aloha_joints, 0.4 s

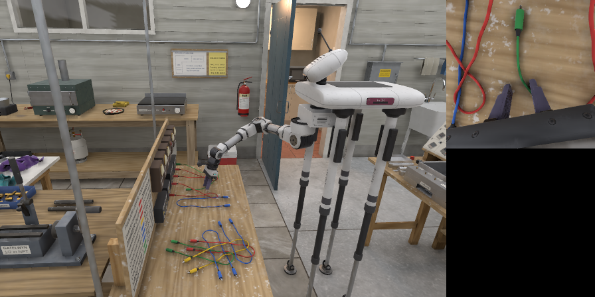R joints 69 89 -111 102 -99 52 16, 764 -137 18, 29 12 -95, 34 -94 -2, 32. Torso joints 675. Base. Camera 806 1383 889, -9 -92 -37, -100 9 1
[1.197, 1.562, -1.941, 1.773, -1.735, 0.899, 0.287, 0.29, 0.675, 0.000, 0.000, 0.000]

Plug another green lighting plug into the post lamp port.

[1.211, 1.594, -1.911, 1.802, -1.717, 0.914, 0.299, 0.29, 0.675, 0.000, 0.000, 0.000]
